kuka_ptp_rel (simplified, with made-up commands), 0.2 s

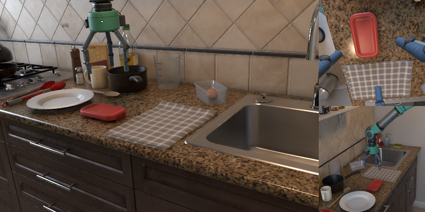R joints -44 4 34 94 0 49 53, 485 437 167, 0 0 -100, 15 99 0, 128. Torso joints 158. Camera 483 -709 416, 14 94 -33, 98 -17 -6

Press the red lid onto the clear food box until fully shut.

PTP_REL {A1 -0.37, A2 0.50, A3 2.31, A4 1.79, A5 -0.07, A6 -4.53, A7 4.08}
